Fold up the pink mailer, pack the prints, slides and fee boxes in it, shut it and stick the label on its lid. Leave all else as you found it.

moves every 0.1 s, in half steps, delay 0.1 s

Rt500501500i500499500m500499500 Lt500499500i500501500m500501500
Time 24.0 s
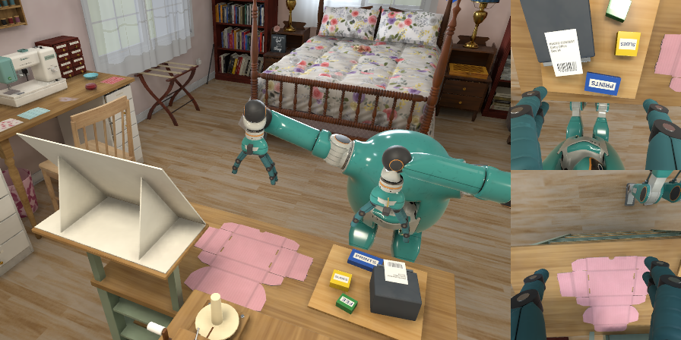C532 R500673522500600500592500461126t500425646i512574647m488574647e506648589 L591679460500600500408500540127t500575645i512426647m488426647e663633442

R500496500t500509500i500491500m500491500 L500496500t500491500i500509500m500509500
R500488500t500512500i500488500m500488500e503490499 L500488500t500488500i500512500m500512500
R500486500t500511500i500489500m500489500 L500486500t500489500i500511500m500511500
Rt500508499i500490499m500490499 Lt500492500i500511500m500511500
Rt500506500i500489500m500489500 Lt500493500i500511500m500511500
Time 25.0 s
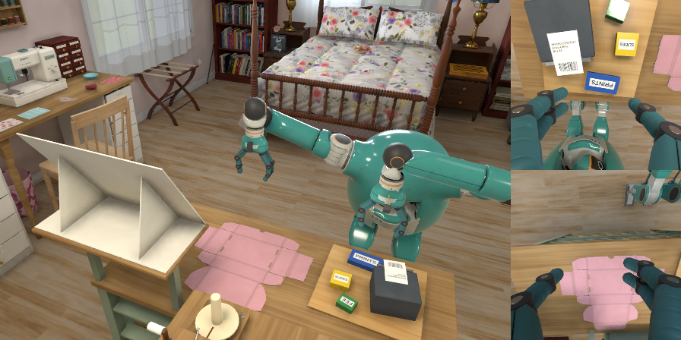C532 R500671522500600500592500461080t500447646i512544647m488544647e506647589 L591677460501600500408500540081t500553646i512455647m488455647e663632442

R502468501t500509500i500488500m500488500e503466504 L501468503t500491500i500512500m500512500e494496494
R502458501t500509500i500488500m500488500e504460502 L502456501t500491500i500512500m500512500e494484499
R499454502t500509500i500488500m500488500e503460499 L500454500498500499500t500491500i500512500m500512500e495478502
R500450500497500501500t500511500i500487500m500487500e504454502 L500452500t500490500i500513500m500513500e494472503
R500454500t500512500i500493500m500493500e504456502 L500454500t500489500i500511500m500511500e498468504
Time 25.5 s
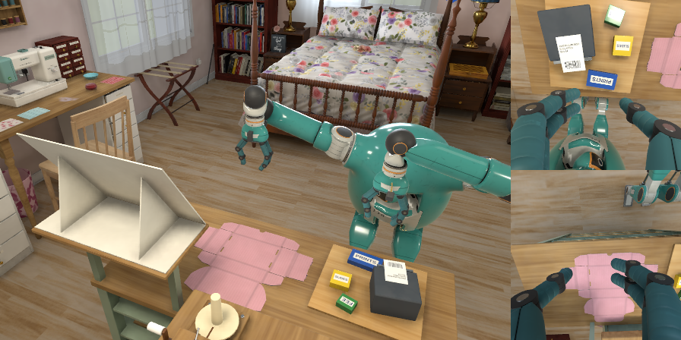C532 R500660523500600500592500461049t500460646i512527647m488527647e507638588 L591666461500600499408501540051t500540646i512472647m488472647e661629442

R500460500t500512500i500494500m500494500e502460501 L500460500t500488500i500506500m500506500e500468504
R500462500t500513500i500496500m500496500e502462501 L500462500t500487499i500504499m500504499e500468504
R500458500t500502499i500498499m500498499e502460501 L500458500e500468504
R500458500t500505498i500494498m500494498e502458501 L500456500499500502500t500496499i500505499m500505499e500464504
R500456500t500510496i500491497m500491497e502458501 L500458500t500492497i500509498m500509498e501464507
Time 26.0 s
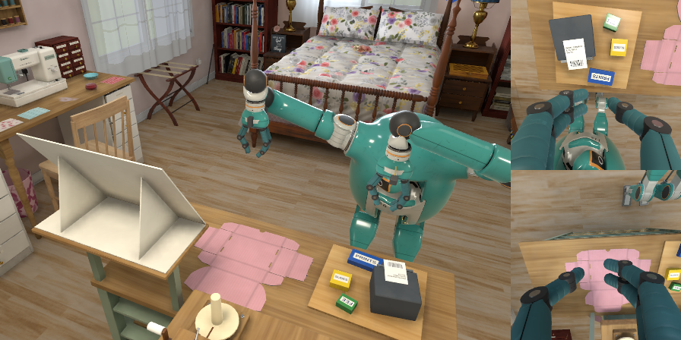C532 R500647523500600499592500461026t500475645i512518646m488518646e508624589 L591653461500600499408500540024t500523645i512482646m488482646e661617444

R500458500t500504500i500500501m500500501e502456501 L500460500t500498500i500499500m500499500e501464507
R500468500t500502501e500462500 L500468500t500495499i500502499m500502499e501468507
R499482497503500499500t500498501i500503501m500503501e500470500 L499482497503500499500t500501501i500496501m500496501e500480504
R497496496t500504499i500497499m500497499 L499498497i500499500m500499500e496498500
Rt500501501i500501500m500501500 Lt500497499i500502499m500502499
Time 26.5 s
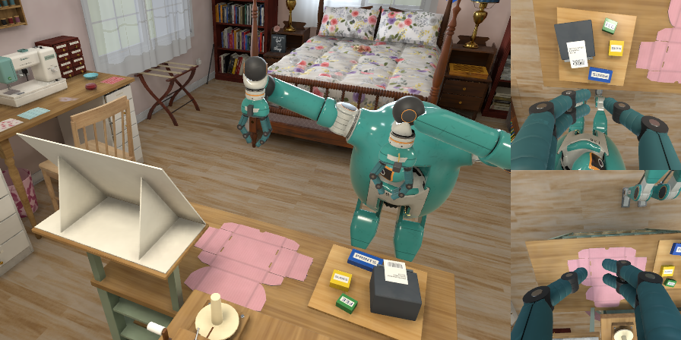C532 R500640522500600500592500461019t500480645i512516646m488516646e508616589 L591646461500600500408500540018t500519644i512484646m488484646e661611445

L500502500t500494498i500505499m500505499
Lt500495498i500504499m500504499
Lt500498500i500501500m500501500
Ri500501500m500501500 Lt500504503i500494502m500494502
Li500494502m500494502 B500498500
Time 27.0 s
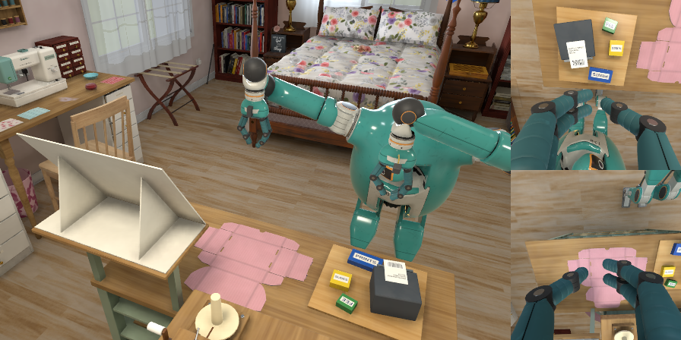C532 R499640522500600500592500461019t500481646i512517647m488517647e508615589 L591647460500600500408500540011t500515643i512488645m488488645e661612445

B500495500
Lt500501500 B499492500
B499489500
B499487500
B498484500
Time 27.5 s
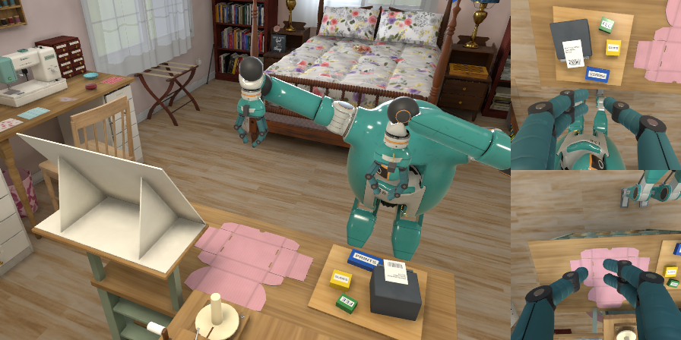C532 R496640524500600500592500461020t500481646i512518646m488518646e505615590 L588646462500600500408500540020t500519645i512482647m488482647e658612446

B498481500
B498478500
B498476500
R500500500 B497473500
B497471500
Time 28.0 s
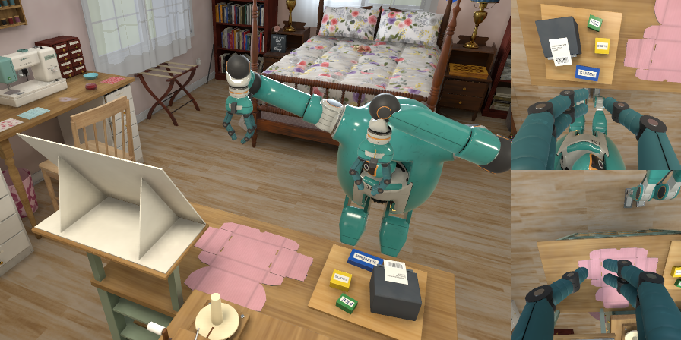C532 R486640530500600500592500461020t500481646i512518646m488518646e495615596 L578646468500600500408500540020t500519645i512482647m488482647e648612451

B497469500
B497467500
B497466499
B497464499
B496463500
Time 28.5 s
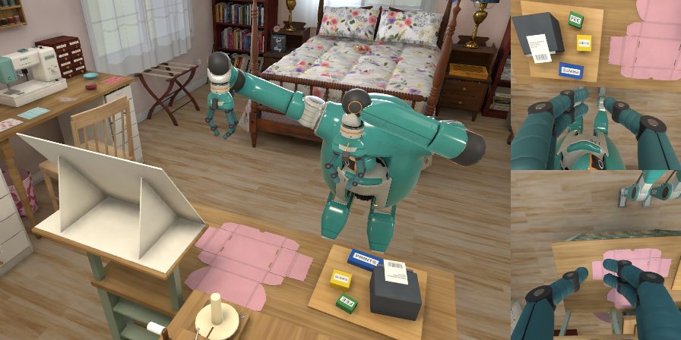C532 R468640539500600500592500461020t500481646i512518646m488518646e477615606 L560646477500600500408500540020t500519645i512482647m488482647e629612462

B496462500
B496462500
B497461500
B497461500
B496461500
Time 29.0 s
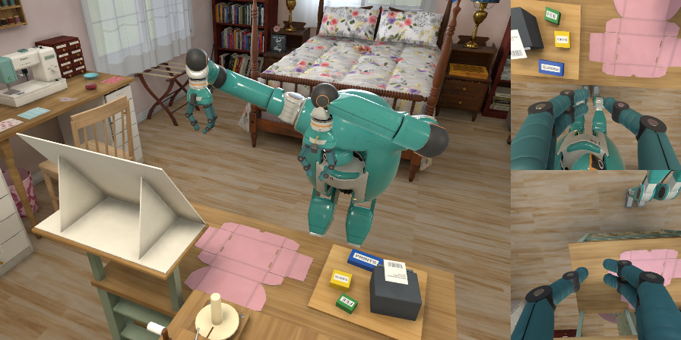C532 R450640549500600500592500461020t500481646i512518646m488518646e458615616 L541646487500600500408500540020t500519645i512482647m488482647e611612472

B496461500
B496462500
B496462500
B497464500
B497465500
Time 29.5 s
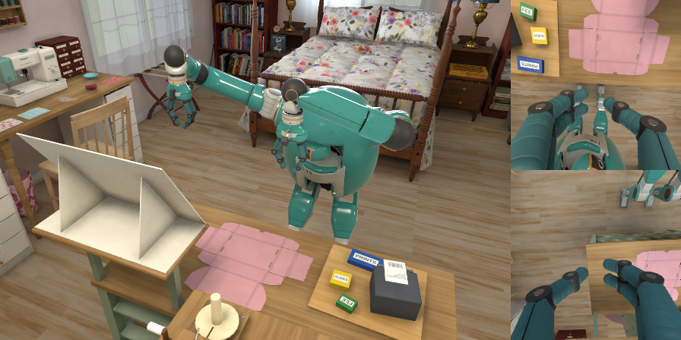C532 R433640559500600500592500461020t500481646i512518646m488518646e443615624 L524646497500600500408500540020t500519645i512482647m488482647e596612480

B497466499
B497467500
B497469500
B497471500
B497474500
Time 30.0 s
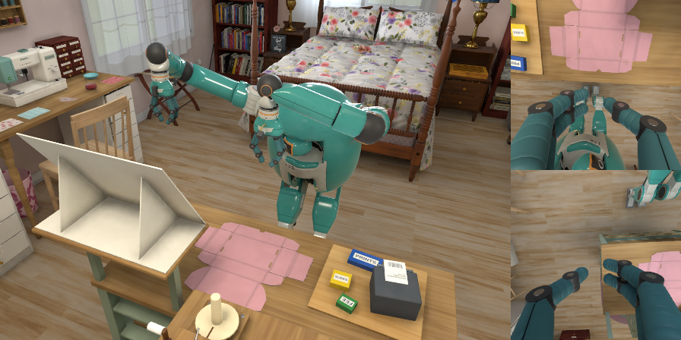C532 R417640568500600500592500460020t500481646i512518646m488518646e427615633 L508646505500600500408500540020t500519645i512482647m488482647e579612489

B498476500
B498478500
B498481500
B498484500
B499486500
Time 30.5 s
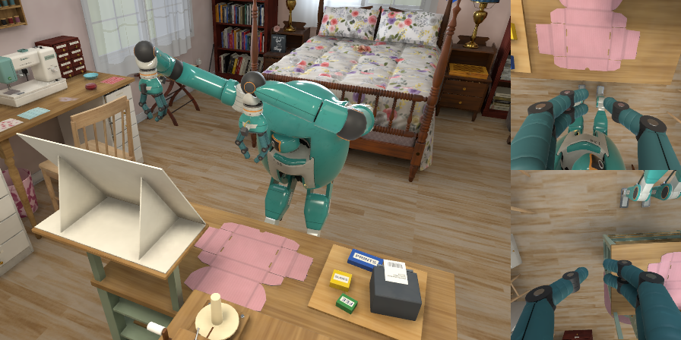C532 R406640573500600500592500461020t500481646i512518646m488518646e415615640 L497646511500600500408500540020t500519645i512482647m488482647e568612495

B499489500
B499493500
B500496500
hold
hold
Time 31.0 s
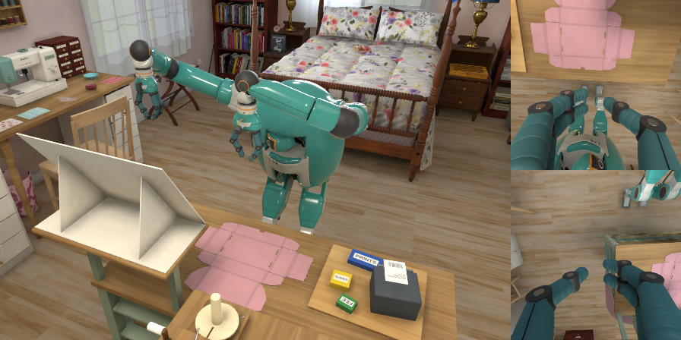C532 R402640576500600500592500461020t500481646i512518646m488518646e411615642 L494646514500600500408500540020t500519645i512482647m488482647e563612498

hold
hold
hold
hold
L498502504504500502500
L497504510507500504500
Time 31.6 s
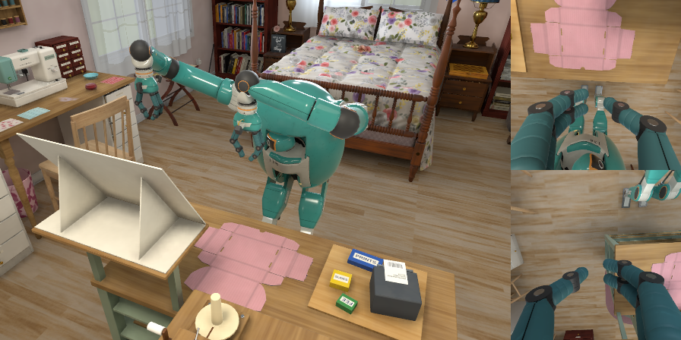C532 R402640575500600500592500461020t500481646i512518646m488518646e411615642 L494646513500600500408500540020t500519645i512482647m488482647e563612497

L495506518512500504500e505500498
L492508523517500507500e511498497
L489506528522500510500e513508493
L488506535527498512500e516512491
L486506543534496513500e515510492
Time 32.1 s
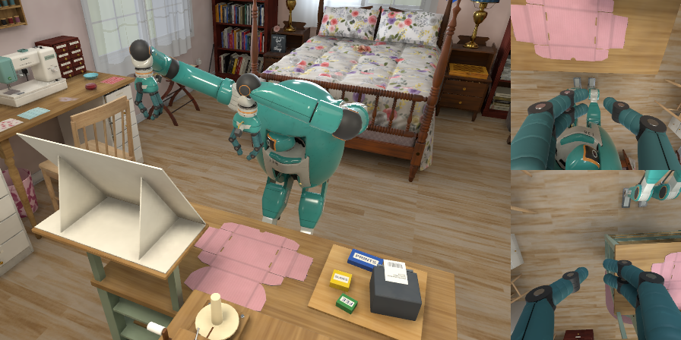C532 R402640575500600500592500461020t500481646i512518646m488518646e411615642 L492648519495599513409490539020t500519645i512482647m488482647e565613496

L485498549538496514500e517512489
L483494552542494515500e517516489
L479484552545488517500e524516488
L479476552552484517500e529514488
L476464549557482517500e529518488
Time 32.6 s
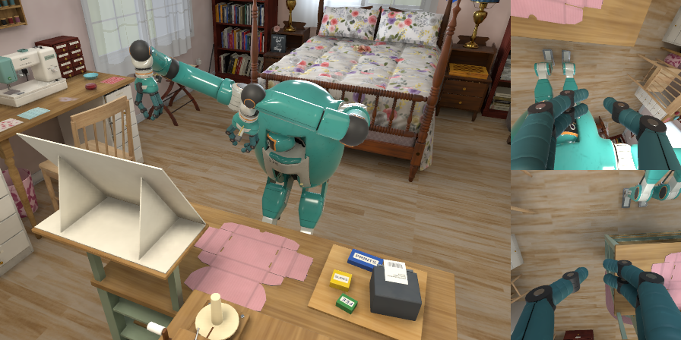C532 R402640575500600500592500461020t500481646i512518646m488518646e411615642 L487646535478583551410463522020t500519645i512482647m488482647e572617493

L474454540560478516500e529520488
L471446528562472515500e533520488
L467440512566466513500e538522489
L465432493570460510500e538526489
L463434471571456506500e540528489
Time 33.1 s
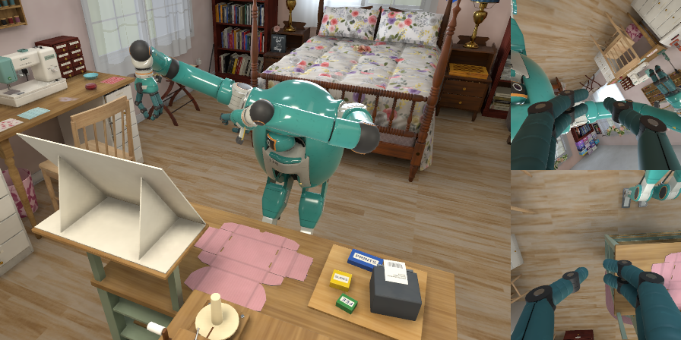C532 R402640575500600500592500461020t500481646i512518646m488518646e411615642 L479632544455545577415452479020t500519645i512482647m488482647e578621491

L462440448572452502500e540522492
L463452421573448496500e538526493
L466470398573444491500e540528494
L473494381573440487500e543524496
L484522369572438480500e542524498
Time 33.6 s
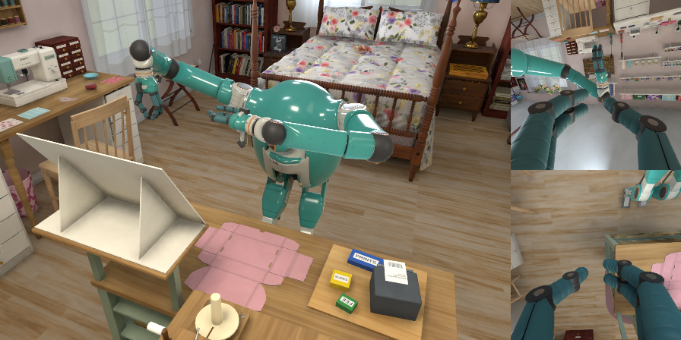C532 R402640575500600500592500460020t500481646i512518646m488518646e411615642 L468617526420497560440490420020t500519645i512482647m488482647e589627489

L496550359571438472500e546522499
L511574361569438469500e542520502
L528600367566438465500e544518503
L546612380561440462500e541520504
L563624395555446457500e545518506
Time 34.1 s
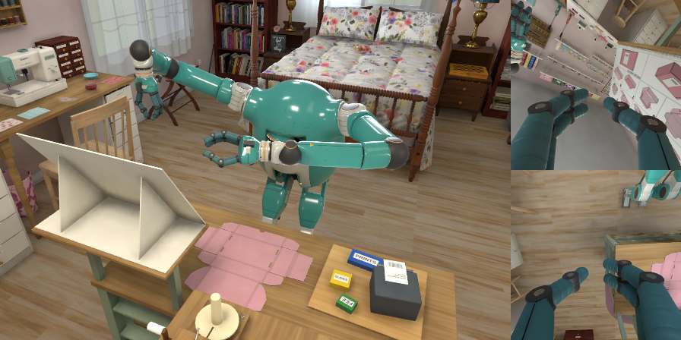C532 R402640575500600500592500461020t500481646i512518646m488518646e411615642 L467632488400502503499556417020t500519645i512482647m488482647e601632489

L578622417550452454500e544516507
L593616436543456453500e543514509
L601606459537466452500e540512510
L603590478532474453500e537508511
L602574496528484456500e541510513
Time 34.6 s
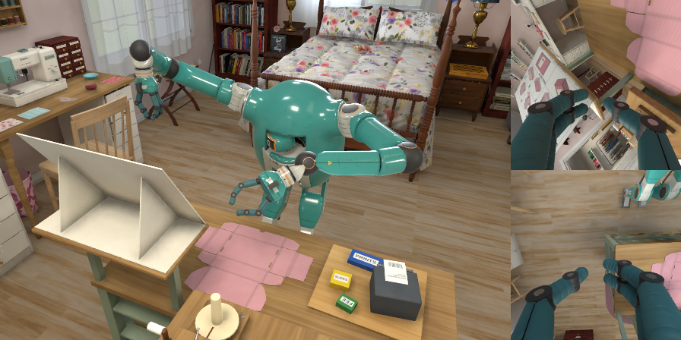C532 R402640575500600500592500461020t500481646i512518646m488518646e411615642 L493669465420554472561570462020t500519645i512482647m488482647e615638491

L600554508525492457500e536510513
L596540515523500460500e532508513
L591526524521506466500e535506514
L583516531519512469500e529502513
L577506534520516472500e527502512
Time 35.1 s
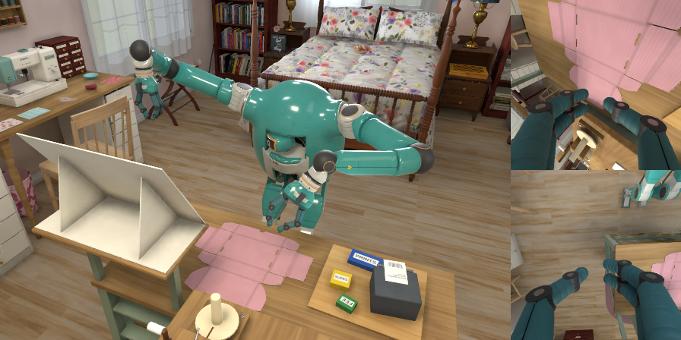C532 R402640575500600500592500461020t500481646i512518646m488518646e411615642 L518681469444581483582551476020t500519645i512482647m488482647e624640494

L571498533517516477500e523502512
L562496533515518481500e521502511
L554490531513518484500e519500510
L546492529512518486500e514500508
L540490523510516490500e514502508
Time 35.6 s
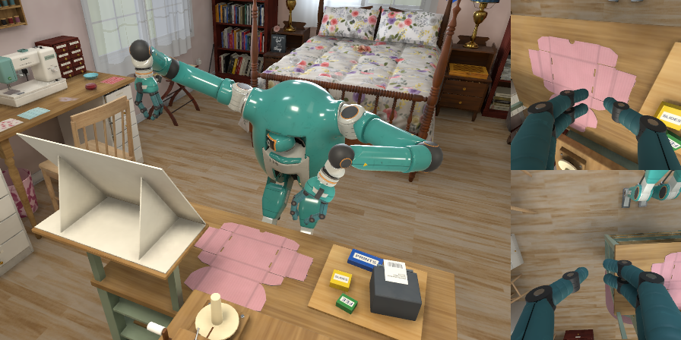C532 R402640575500600500592500461020t500481646i512518646m488518646e411615642 L537681478461592503587538469020t500519645i512482647m488482647e631640498

L531492519508512493500
L524494515507508495500
L515494510505506496500
hold
hold
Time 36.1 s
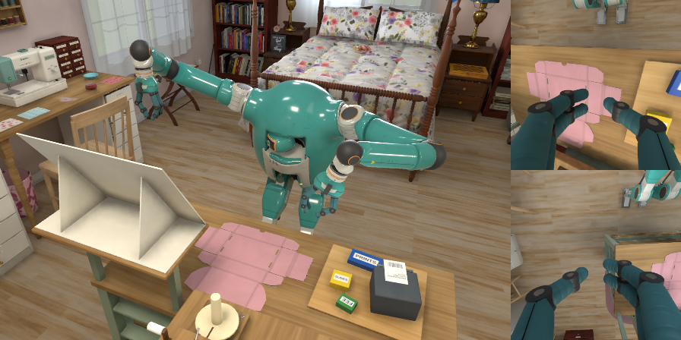C532 R402640575500600500592500460020t500481646i512518646m488518646e411616642 L546679484469594514586534462020t500519645i512482647m488482647e634639500

hold
L500500500
hold
R504502497498498499500
R505504496497496496500
R507504495497494494500
R510506494495492493500
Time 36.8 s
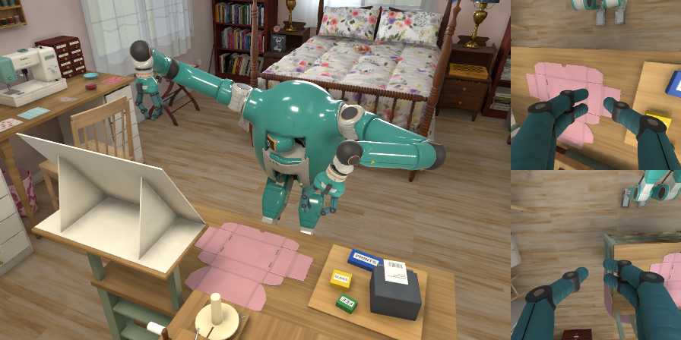C532 R403641575501600499592499462020t500481646i512518646m488518646e411616642 L546679484469594514586534462020t500519645i512482647m488482647e634639500

R511506492492492494500
R514506491491490491500
R517508489490488488500
R518510487489488487500e498508508
R521510486487488486500e498510508
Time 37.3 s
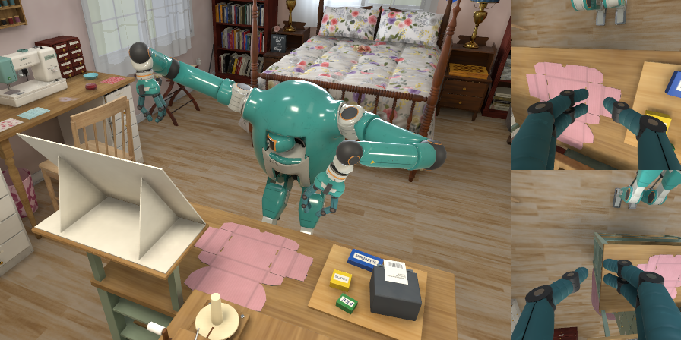C532 R407643572511599492595487472020t500481646i512518646m488518646e411617644 L546679484469594514586534462020t500519645i512482647m488482647e634639500

R523508483483486484500e499512511
R526510482483484482500e499514511
R528506481480484482500e499514511
R530506478479484480500e499514511
R533504477477484479500e499516511
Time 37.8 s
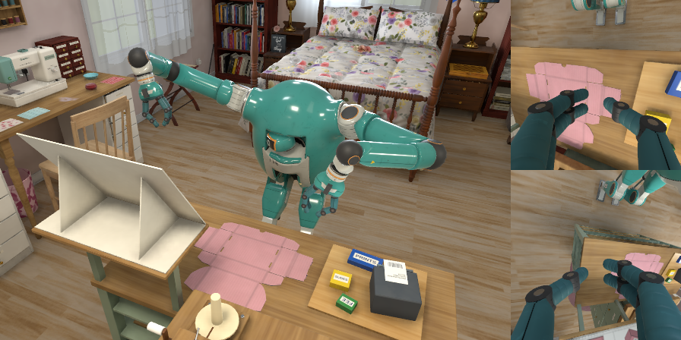C532 R415645567528594479594469489020t500481646i512518646m488518646e410620647 L546679484469594514586534462020t500519645i512482647m488482647e634639500

R534502475476486478500e498520512
R535500473472486476500e498522512
R536496471469486474500e497524510
R535494469469488472500e496526507
R534486466468490471500e495528504
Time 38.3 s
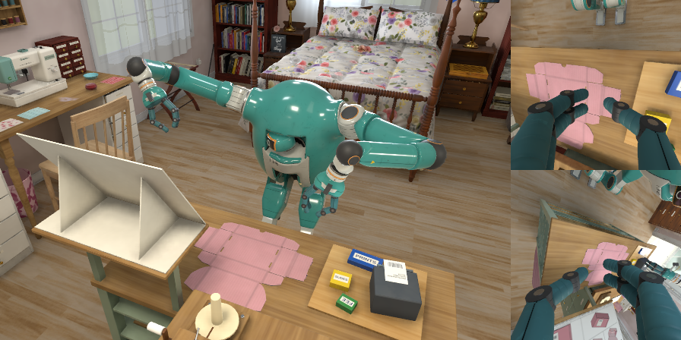C532 R424645560549579464587451510020t500481646i512518646m488518646e410625649 L546680484469594514586534462020t500519645i512482647m488482647e634639500

R532484465466490470500e494536503
R531480464464492469500e493538501
R530476461462496469500e494536499
R525476461465498468500e494540499
R522472459466500466500e493538492
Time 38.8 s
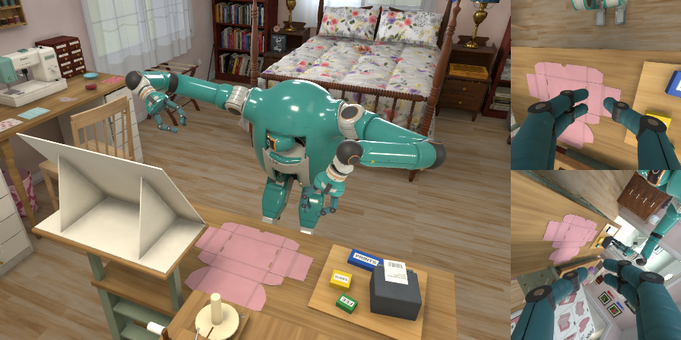C532 R433639549570548447569437535020t500481646i512518646m488518646e408634650 L546679484469594514586534462020t500519645i512482647m488482647e634639500

R516470457466504466500e491540486
R511472454467506464500e491542484
R509470450469508465500e491540479 Le502498501
R505478448475510466500
R503478447478512465500
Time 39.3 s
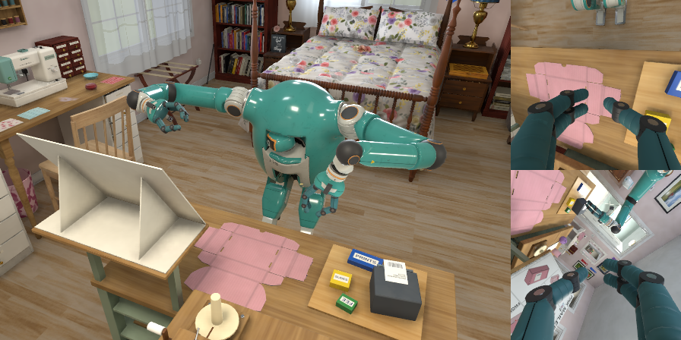C532 R437630536577505436549431553020t500481646i512518646m488518646e406644645 L546680484469594514586534462020t500519645i512482647m488482647e634639500

R502484442482512466500e492540464
R503492438488514467500e493538458
R508500434494514469500e493532458 Le500506500
R512512431499514472500e494526456
R515518429503514474500e495524450
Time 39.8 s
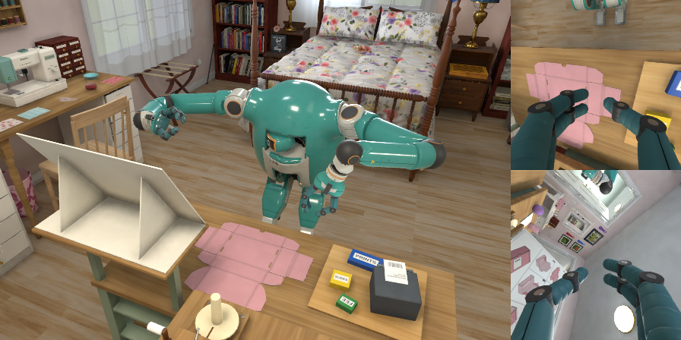C532 R439626517563472428533426558020t500481646i512518646m488518646e403655632 L546680484469594514586534462020t500519645i512482647m488482647e634640500

R524526429508512477500e496520448
R533536429515510481500e498516444
R543542428521508486500e499510443
R553548431525504486500e501506439
R556552430533504486500e502502437
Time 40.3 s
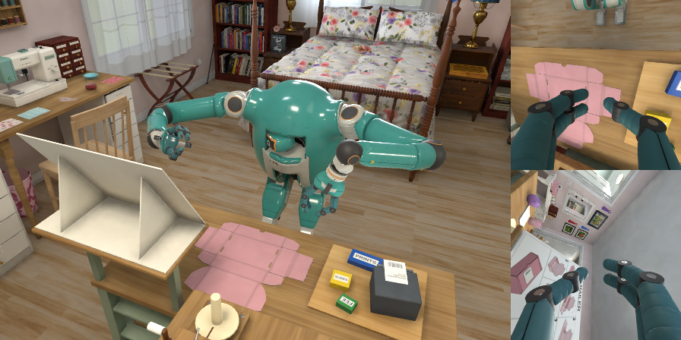C532 R447635497551471419523414546020t500481646i512518646m488518646e403659616 L546679484469594514586534462020t500519645i512482647m488482647e634639500

R550552432541508488500e503496438
R537554440544510494500
R520554454546512504500e502486462
R507556470545512513500e502484471
R506556485543508521500e502482476
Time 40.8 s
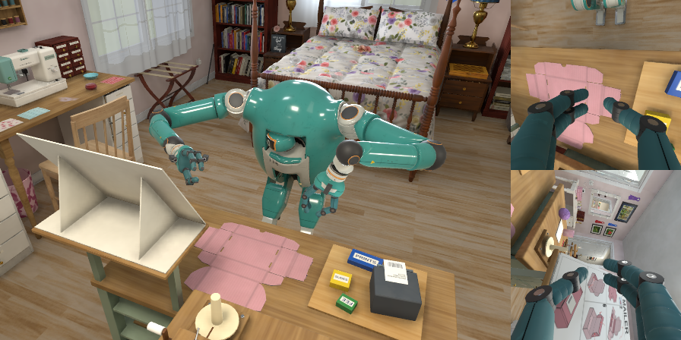C532 R457651481542501409521403509020t500481646i512518646m488518646e404657602 L546679484469594514586534462020t500519645i512482647m488482647e634639500

R505554496541504522500e501480478
R506552506540500523500e501478478
R508550515540496523500e502480479
R512544524538492523500e503482481
R513542532536490522500e503484481
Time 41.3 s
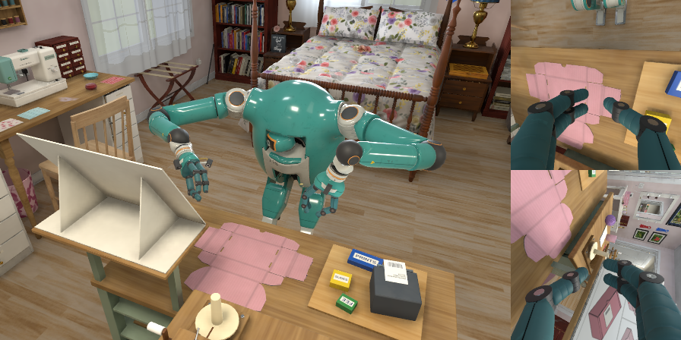C532 R458665482537539416540411476020t500481646i512518646m488518646e404653598 L546679484469594514586534462020t500519645i512482647m488482647e634639500

R514538537536486522500e503484481
R514534542534484521500e503484481
R512528545531482519500
R512524550532482517500
R510516549528480515500
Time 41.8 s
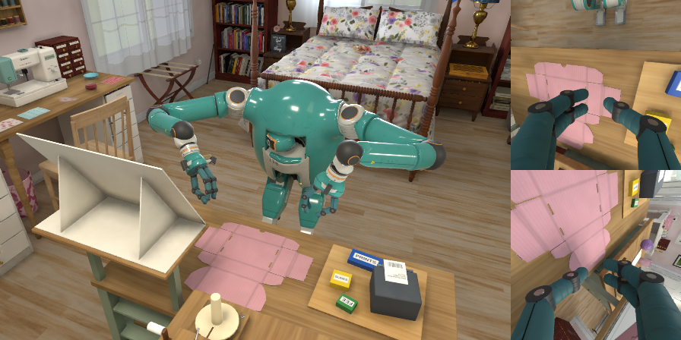C532 R462676494536570439560432457020t500481646i512518646m488518646e405649593 L546680484469594514586534462020t500519645i512482647m488482647e634639500

R509514548526480514500
R507510547525480513500
R506506544523482512500
R503504540519482510500
R503502538518482509500
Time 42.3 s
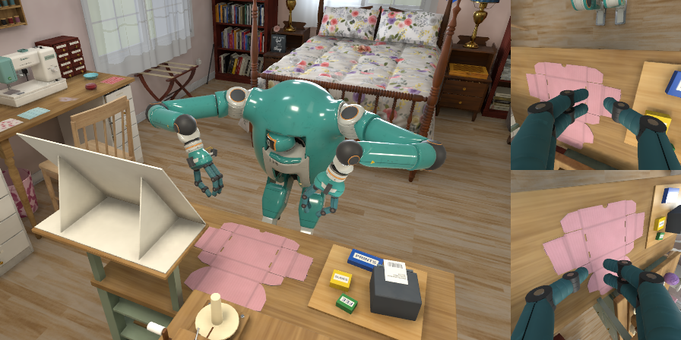C532 R464679508535587465575452455020t500481646i512518646m488518646e405645590 L546679484469594514586534462020t500519645i512482647m488482647e634639500

R502500535516486508500
R500500530512488507500
R500500525511488506500
R499500520509490505500
R500498513507494504500
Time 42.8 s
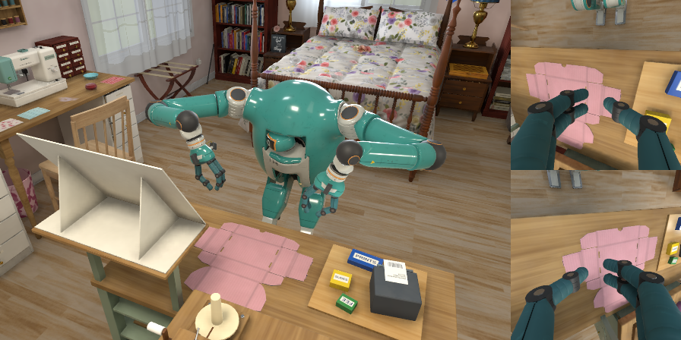C532 R464680517532593481584463460020t500481646i512518646m488518646e406642589 L546679484469594514586534462020t500519645i512482647m488482647e634639500

R500498509505496503500
R500500504
hold
hold
R504512497499500497500 L489510503499500497500
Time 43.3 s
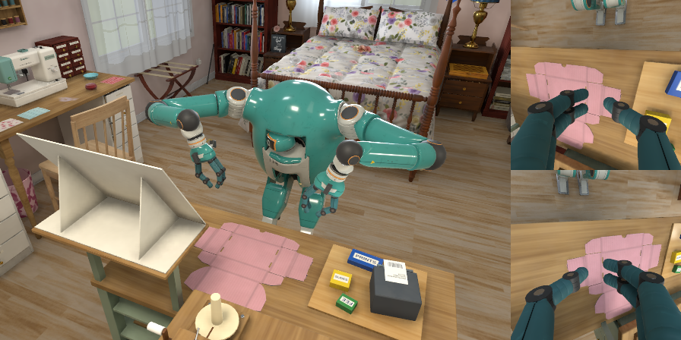C532 R464679520531594486586466462020t500481646i512518646m488518646e406642588 L546679484469594514586534462020t500519645i512482647m488482647e634639500

R508528493 L476524507498500495500
R511548488498500495500 L457540513498500492500
R516562483498500492500 L443554517495500488500
R518570483496500491500 L434562521493500487500
R518568483496502491500 L430566524493500487500
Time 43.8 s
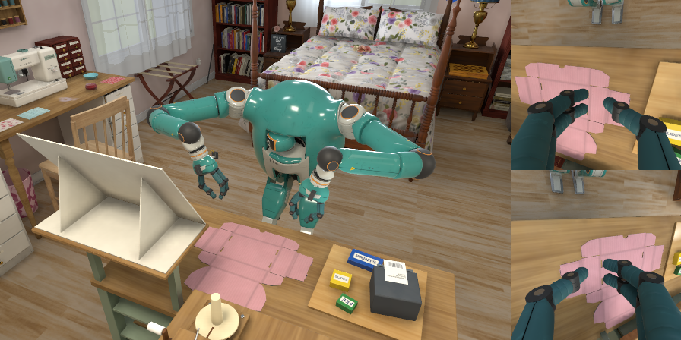C532 R468691517535592485584461463020t500481646i512518646m488518646e407648587 L536690487476597511588526461020t500519645i512482647m488482647e625644495

R514552487 L433564523495500488500
R509534491497500496500 L439560522495500488500
R505516496 L453546516496500491500
L469530511497500494500
L486514504
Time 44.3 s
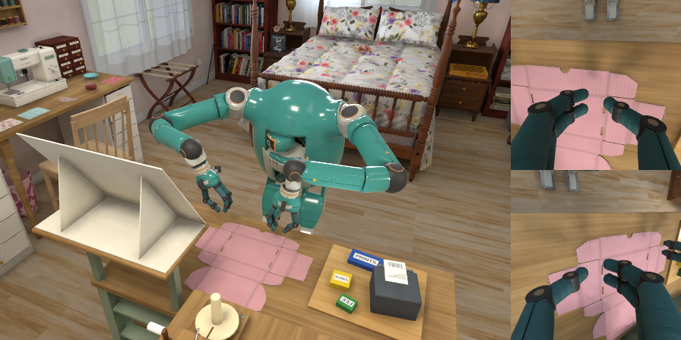C532 R470701514539590483583457463020t500481646i512518646m488518646e408656587 L520705492487599507590515460020t500519645i512482647m488482647e604654489

hold
L500500500
hold
R500502500 L499500502
R499510502 L498508504499500497500
R499520502499500497500 L497520505498500495500
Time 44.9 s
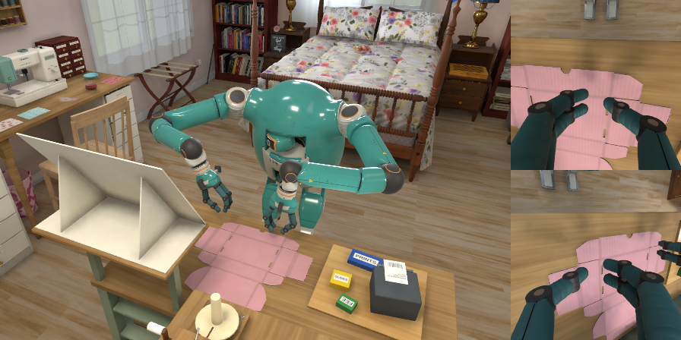C532 R470702514539590483583457463020t500481646i512518646m488518646e408656587 L519706493487599506591514460020t500519645i512482647m488482647e602655489

R498534504497500496500 L494532508496500491500
R495548504498500495500 L493540510496500491500
R497552505498500495500 L494540508498500492500
R499546502497502496500 L498536504498500495500
R503534499 L499530502
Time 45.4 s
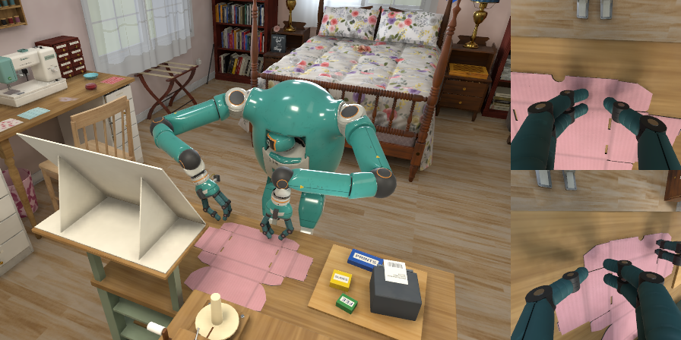C532 R470713515543588481581453464020t500481646i512518646m488518646e407661590 L518715495495600503591506460020t500519645i512482647m488482647e596658489

R508524498 L500524500
R512516495 L500524500
R514508491 L499526502500502500500
R516504491 L499526502t500502502
R516504491 Lt500503502i500501500m500501500
